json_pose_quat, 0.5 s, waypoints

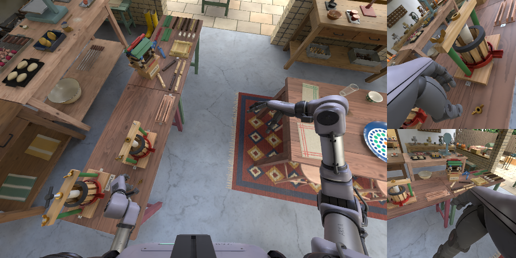R 461 -292 459, -25 42 -87, 86 52 0, 96, tips 15 -12 123, 26 105 124, 5 106 125, -16 106 122, -40 102 103. L 199 371 176, 0 0 -100, -79 -62 0, 37, tips 15 -21 124, 23 -73 125, 5 -73 125, -11 -40 67, -27 -38 60. Base. Head 0 69. Camera 216 0 981, 36 0 -93, 0 -100 0
{"right": {"position": [0.461, -0.292, 0.459], "rotation": [0.221, -0.477, -0.842, -0.123], "gripper": 0.096, "thumb": [0.015, -0.012, 0.123], "index": [0.026, 0.105, 0.124], "middle": [0.005, 0.106, 0.125], "ring": [-0.016, 0.106, 0.122], "little": [-0.040, 0.102, 0.103]}, "left": {"position": [0.199, 0.371, 0.176], "rotation": [0.002, 0.900, -0.436, -0.001], "gripper": 0.037, "thumb": [0.015, -0.021, 0.124], "index": [0.023, -0.073, 0.125], "middle": [0.005, -0.073, 0.125], "ring": [-0.011, -0.040, 0.067], "little": [-0.027, -0.038, 0.060]}, "base": [0.000, 0.000, 0.000], "head": [0.001, 1.199]}

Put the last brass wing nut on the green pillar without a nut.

{"right": {"position": [0.461, -0.291, 0.459]}, "left": {"position": [0.199, 0.372, 0.043], "rotation": [-0.002, 0.929, -0.370, 0.001]}}
